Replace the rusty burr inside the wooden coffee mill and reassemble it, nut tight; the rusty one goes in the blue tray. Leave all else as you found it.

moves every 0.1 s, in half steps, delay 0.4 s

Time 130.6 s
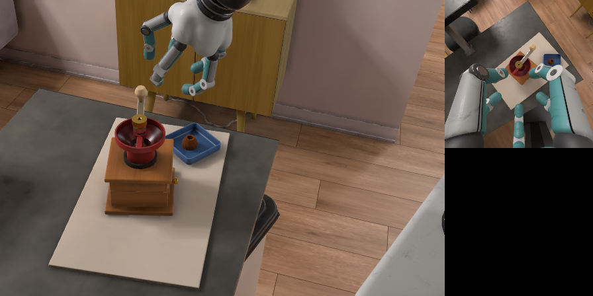C540 R490630452461588526589543486070t500457647i541487647m525535646r475535647l459487646e590529385

hold
hold
hold
hold
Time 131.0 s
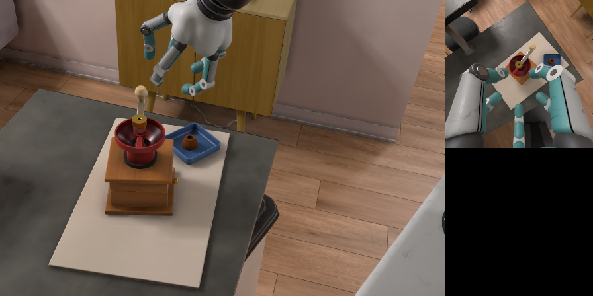C540 R490630452461588526589543486070t500457647i541487647m525535646r475535647l459487646e590529385

hold
hold
hold
hold
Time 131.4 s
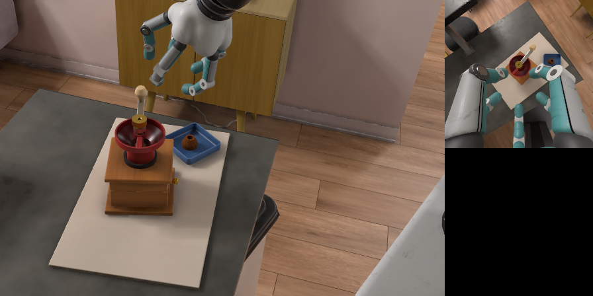C540 R490630452461588526589543486070t500457647i541487647m525535646r475535647l459487646e590529385

done
